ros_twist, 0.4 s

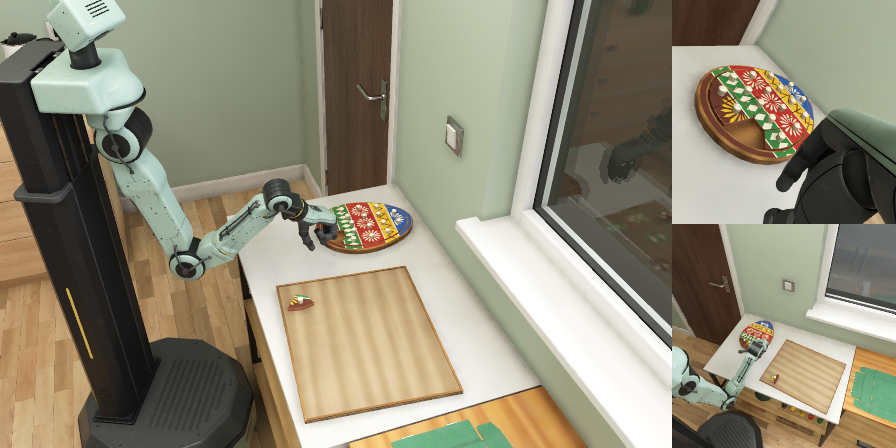R 528 121 839, 1 1 -100, 76 66 1, 9, tips 19 36 148, 21 77 150, 8 52 89, -13 48 80. Base. Camera 762 -1345 2025, -10 79 -60, 99 11 -2

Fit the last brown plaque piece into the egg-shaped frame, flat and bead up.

twist: {linear: {x: -0.039, y: -0.252, z: -0.015}, angular: {x: 0.01, y: 0.01, z: -0.13}}
gripper: {position: 0.009}
thumb: {thumb_x: 0.000, thumb_y: 0.000, thumb_z: 0.000}
index: {index_x: 0.000, index_y: 0.000, index_z: 0.000}
middle: {middle_x: 0.000, middle_y: 0.000, middle_z: 0.000}
ring: {ring_x: 0.000, ring_y: 0.000, ring_z: 0.000}
cmd_vel: {linear: {x: 0.000, y: 0.000}, angular: {z: 0.000}}
